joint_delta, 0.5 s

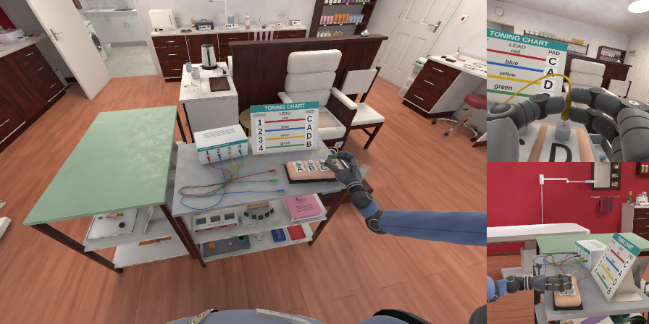R joints 57 69 -113 106 64 -22 146, 803 -490 116, 100 4 5, 3 -99 11, 2, tips 0 -14 158, 15 11 160, -15 11 160. Torso joints 784. Base. Camera 134 -10 752, 70 -1 -71, -2 -100 -1

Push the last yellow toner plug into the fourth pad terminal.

R504508506512490497496498t500508495i500493495m500493496 B500500500
